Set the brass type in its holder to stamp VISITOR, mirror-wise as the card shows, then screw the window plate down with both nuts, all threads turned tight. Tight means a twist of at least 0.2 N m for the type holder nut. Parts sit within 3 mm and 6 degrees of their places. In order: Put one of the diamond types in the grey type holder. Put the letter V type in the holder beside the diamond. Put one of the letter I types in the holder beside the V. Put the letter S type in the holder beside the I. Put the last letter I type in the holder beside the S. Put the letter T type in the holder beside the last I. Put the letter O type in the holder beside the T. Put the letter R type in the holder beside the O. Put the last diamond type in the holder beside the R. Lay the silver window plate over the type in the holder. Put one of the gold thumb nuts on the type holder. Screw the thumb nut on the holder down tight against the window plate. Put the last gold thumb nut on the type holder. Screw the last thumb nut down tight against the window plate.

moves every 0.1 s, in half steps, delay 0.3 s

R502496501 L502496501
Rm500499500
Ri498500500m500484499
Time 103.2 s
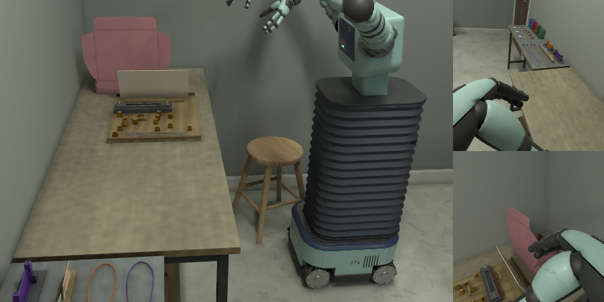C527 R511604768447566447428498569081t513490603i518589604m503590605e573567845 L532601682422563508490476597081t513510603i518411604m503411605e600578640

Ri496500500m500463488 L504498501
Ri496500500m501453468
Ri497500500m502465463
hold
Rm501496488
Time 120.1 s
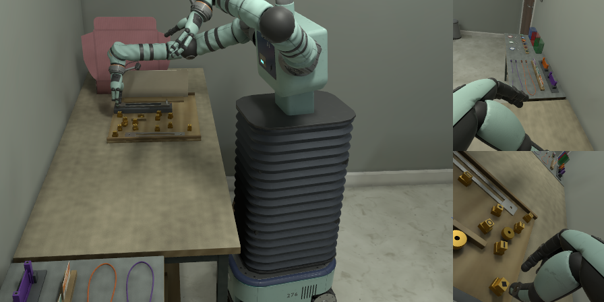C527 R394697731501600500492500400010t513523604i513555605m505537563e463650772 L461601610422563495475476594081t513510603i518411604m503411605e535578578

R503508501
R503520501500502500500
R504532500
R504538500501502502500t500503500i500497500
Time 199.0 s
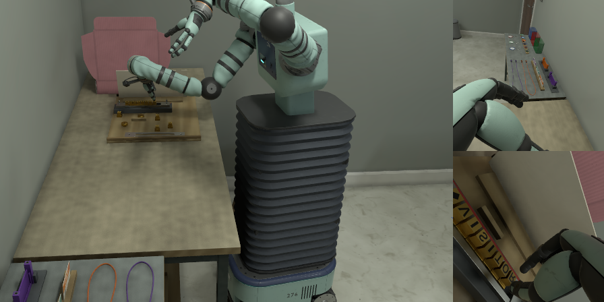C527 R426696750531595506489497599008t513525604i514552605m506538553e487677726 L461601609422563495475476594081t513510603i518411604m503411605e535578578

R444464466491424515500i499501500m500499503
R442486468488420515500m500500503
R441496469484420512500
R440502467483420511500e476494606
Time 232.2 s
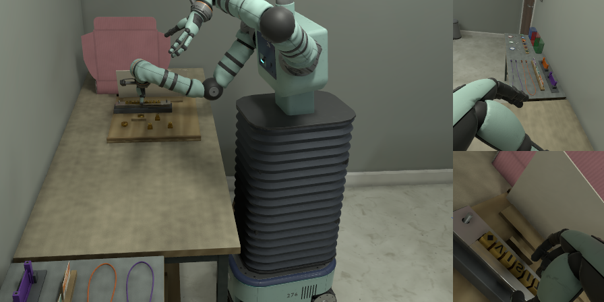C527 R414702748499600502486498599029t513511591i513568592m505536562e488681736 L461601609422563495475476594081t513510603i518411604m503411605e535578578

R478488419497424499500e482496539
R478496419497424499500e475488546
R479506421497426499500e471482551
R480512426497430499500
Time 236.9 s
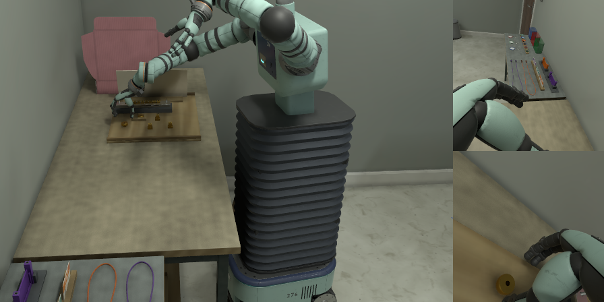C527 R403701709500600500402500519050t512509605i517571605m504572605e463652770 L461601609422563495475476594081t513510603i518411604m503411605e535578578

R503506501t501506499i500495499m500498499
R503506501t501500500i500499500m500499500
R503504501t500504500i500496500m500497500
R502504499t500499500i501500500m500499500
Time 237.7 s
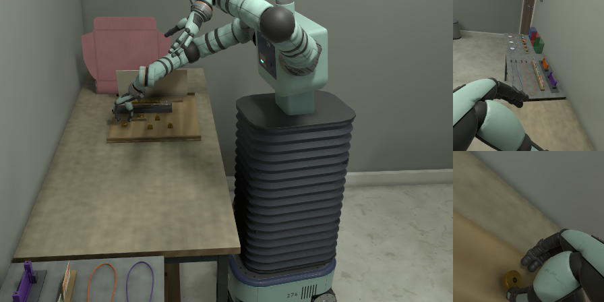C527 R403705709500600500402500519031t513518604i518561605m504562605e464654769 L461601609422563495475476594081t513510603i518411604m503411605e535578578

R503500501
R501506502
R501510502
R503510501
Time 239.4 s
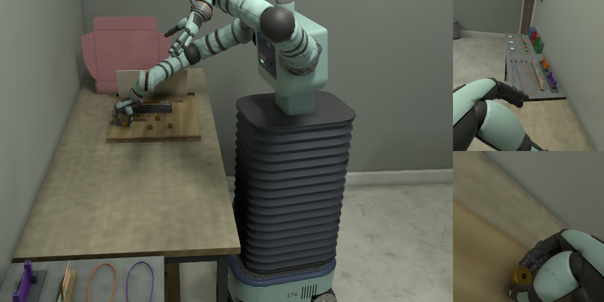C527 R403710709500600500402500519022t513521604i518556605m504556605e465656768 L461601609422563495475476594081t513510603i518411604m503411605e535578578

Rt500511498i500494498m500499499
Ri500494498m501497499
Rt501510498i499493498m501496499
hold
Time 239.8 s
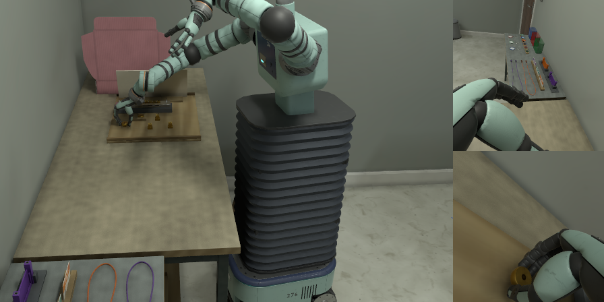C527 R403710709500600500402500519021t513521605i518554606m503554605e465655768 L461601609422563495475476594081t513510603i518411604m503411605e535578578

hold
R501484506500492500500t501511497i500493498
R496470517500480500500
R489468542498454501500
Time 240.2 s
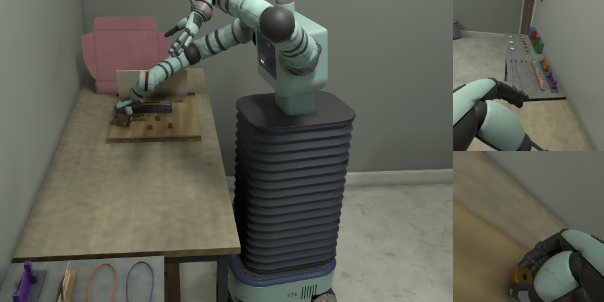C527 R403710709500600500402500519019t513522605i518554605m504554605e465655768 L461601609422563495475476594081t513510603i518411604m503411605e535578578

R483472564499428498500
R480474574499418498500t501511497
R476474576500416500500
R476474576498418501500
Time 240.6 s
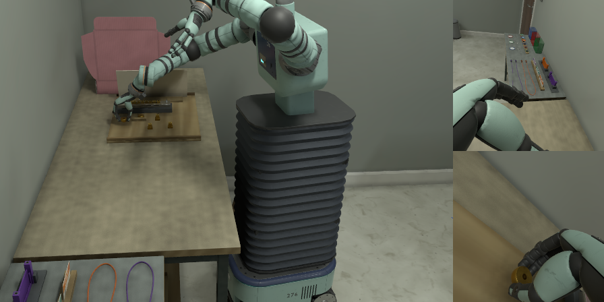C527 R401705713500600500400500501019t513523604i518554605m504554605e465652776 L461601609422563496475476594081t513510603i518411604m503411605e535578578

R477472573498420501500
R475470574500420500500
R476474571498420501500
R484484550497438502500
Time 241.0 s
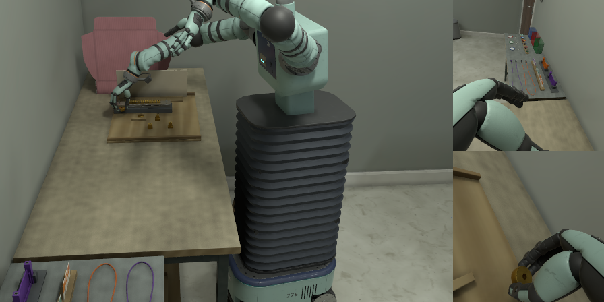C527 R397701730501600501419501442018t513523604i518554605m504554605e469641791 L461601610422563495475476594081t513510603i518411604m503411605e535578578

R494496528498462501500
R500498512500482500500
hold
R503496501503500501500
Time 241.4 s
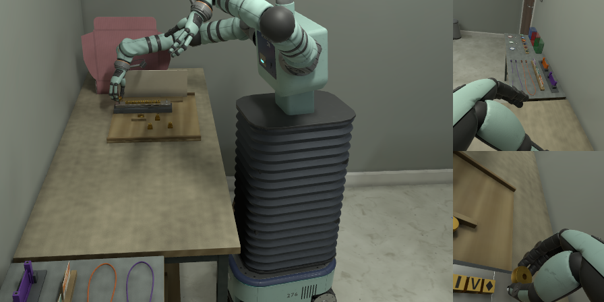C527 R392697743500600499458500409018t513523604i518554605m504554605e467642788 L461601610422563495475476594081t513510603i518411604m503411605e535578578

hold
hold
R505498497501500506500
R507500496502500511500
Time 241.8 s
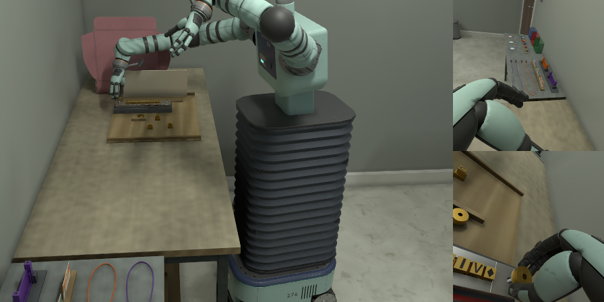C527 R391697746500600499469499405018t513523604i518554605m504554605e466642785 L461601610422563495475476594081t513510603i518411604m503411605e535578578

R508504497503500508500t502511497m500496498
R506506499
R504506500
R503506501
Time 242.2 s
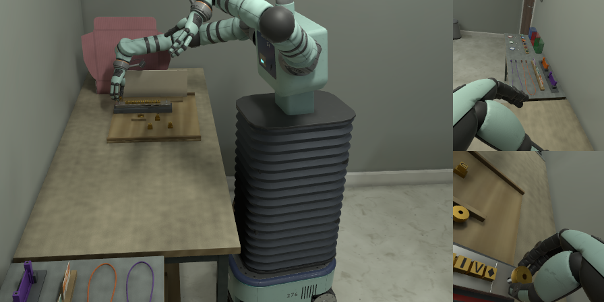C527 R391697745496600501469499405018t513523604i518554605m504554605e467642788 L461601610422563495475476594081t513510603i518411604m503411605e535578578

R502504499
hold
hold
R502496499497522495500
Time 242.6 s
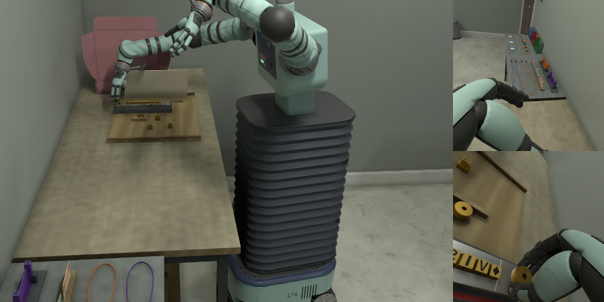C527 R391699745495600501469499405018t514523604i518554605m504554605e467644788 L461601610422563495475476594081t513510603i518411604m503411605e535578578

R500496500496548490500t500509498
R500498500497572492500
R500498500499590498500i499494499m500497499
R503498501500594500500
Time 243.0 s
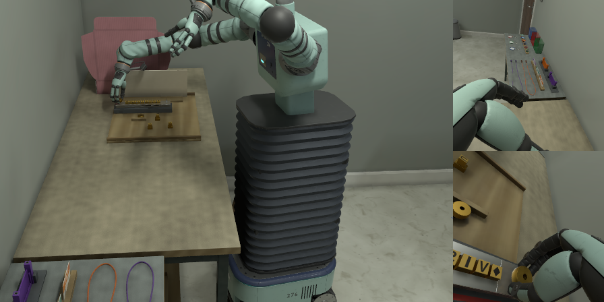C527 R391700745497600501463499407018t514523604i518554605m504554605e468644788 L461601610422563495475476594081t513510603i518411604m503411605e535578578

R502498499500594500500t500509498
R502498499498596501500t501508498e489494490
R500498500498598501500
R500498500500600500500
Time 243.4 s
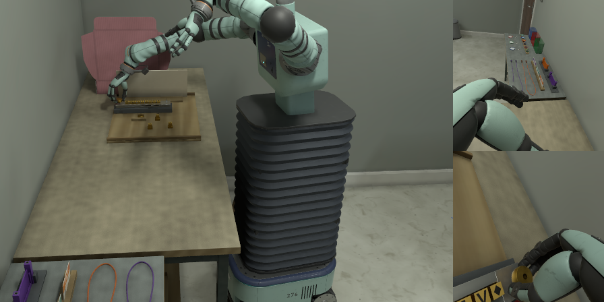C527 R391700745500600501415501447018t514523604i518554606m503554605e471638796 L462601610422563495475476594081t513510603i518411604m503411605e535578578

R500496500501598502500
R501496502503582501500
R503498501502562499500t501507498i500496498m500497499
R503496501502536499500t500503500i500498500m500499500
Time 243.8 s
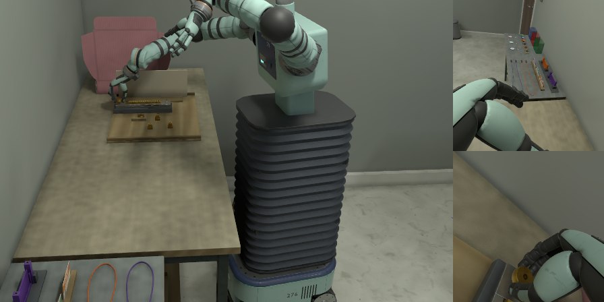C527 R391700745500600499402501518019t513523604i518554606m503554605e468638791 L461601610422563495475476594081t513510603i518411604m503411605e535578578

Rt500499500i500501500m500501500
R503494501t500499500i500501500m500501500
R503494501500498500500t500498500i500502500m500502500
R502494499500480500500t500498500i500502500m500503500
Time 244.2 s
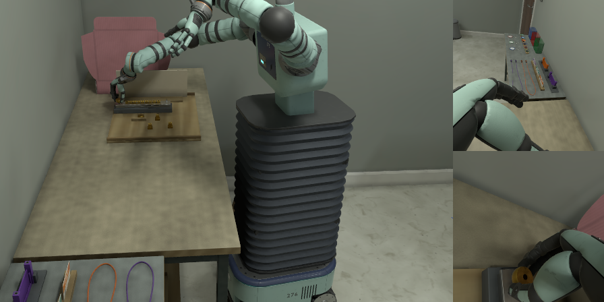C527 R391700745500600500420500561019t513522604i518554606m503554605e464642783 L461601609422563495475476594081t513510603i518411604m503411605e535578578

R502494499500456500500t500497500i500503500m500503500
R504494500500432500500t500499500i500505500e516482542
R506496501500412500500i500503500
R503496501500404500500m500501500
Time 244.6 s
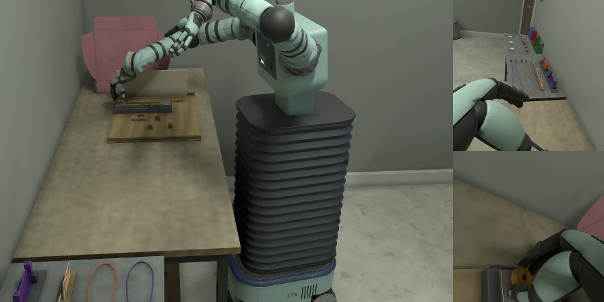C527 R391699745500600500417500556024t513520605i518556606m503557605e464641784 L461601610422563495475476594081t513510603i518411604m503411605e535578578

R503498501499402498500
R503498501497402499500
R501496502498404501500
R501494502498406501500
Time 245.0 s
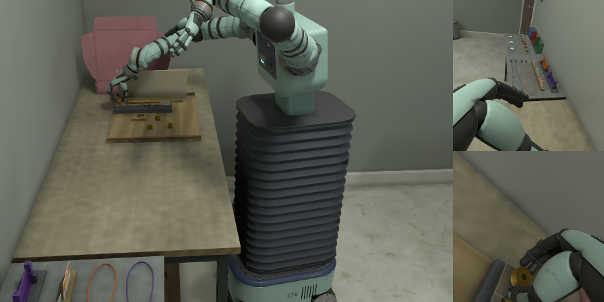C527 R391699745500600501400500498028t513519605i518560606m503559605e469637794 L461601610422563495475476594081t513510603i518411604m503411605e535578578

R502496499498406501500t500502500i500496499m500498500
R502498499498416501500t500506500i500493500m500495500
R503498498498434501500m500495500
R503498498498462501500t499500500i500494500m500495500
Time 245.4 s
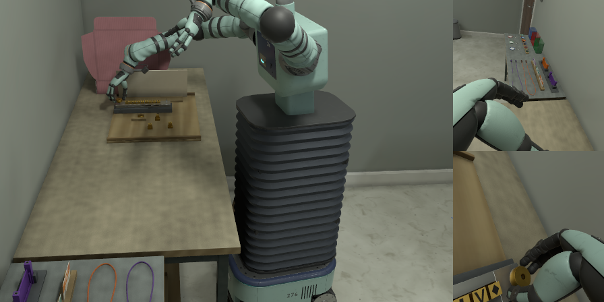C527 R391699745501600501427501431028t513519605i518560606m503559605e470638795 L461601610422563495475476594081t513510603i518411604m503411605e535578578

R503500498i500499500m500495500
R503500498503516501500i499500499m500495500
R503498501503542501500t500502500i499498499m500499500
R504496502500568500500t501508499i500494499m500499499
